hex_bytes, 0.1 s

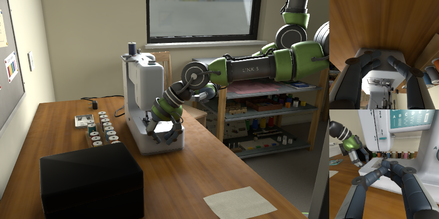R 65 295 949, -80 7 -60, -60 0 80, 0, tips 0 0 142, 12 2 145, -12 2 145. L -5 367 760, -10 94 32, -95 0 -30, 13, tips 0 16 145, 12 -15 147, -12 -14 146. Base. Camera 433, 0 34 94, 100 0 0

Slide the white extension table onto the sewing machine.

8017FC802800800800FEF8008008008008008008008008007E380080D800800800E50800800800800800800800800800800800800
